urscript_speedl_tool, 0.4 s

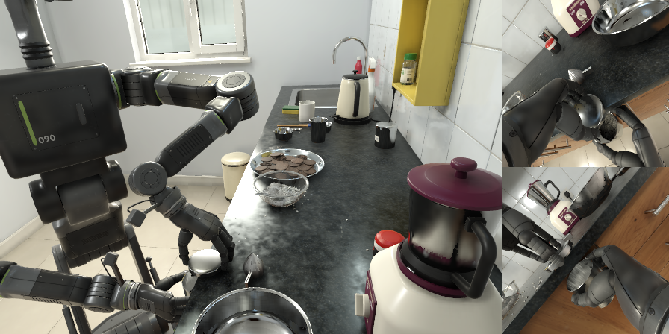R -153 557 563, 84 9 54, 54 0 -84, 68, tips 16 6 124, 21 88 125, 4 89 125, -12 89 122, -28 89 109. L -130 484 555, 0 100 0, -99 0 15, 72, tips 15 -2 124, 22 -89 125, 4 -89 125, -13 -82 121, -28 -84 109. Camera 1410, -3 42 91, 100 6 0

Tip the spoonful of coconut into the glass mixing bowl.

speedl(in_tool([0.000, 0.001, -0.001, 0.00, 0.00, 0.00]), a=5) # right
rq_move(114) # right
set_thumb([0.000, 0.000, 0.000]) # right
set_index([0.000, 0.000, 0.000]) # right
set_middle([0.000, 0.000, 0.000]) # right
set_ring([0.000, 0.000, 0.000]) # right
set_little([0.000, 0.000, 0.000]) # right
speedl(in_tool([0.000, 0.071, 0.000, 0.00, -0.01, 0.22]), a=5) # left
rq_move(104) # left
set_thumb([0.000, 0.000, 0.000]) # left
set_index([0.000, 0.000, 0.000]) # left
set_middle([0.000, 0.000, 0.000]) # left
set_ring([0.000, 0.000, 0.000]) # left
set_little([0.000, 0.000, 0.000]) # left
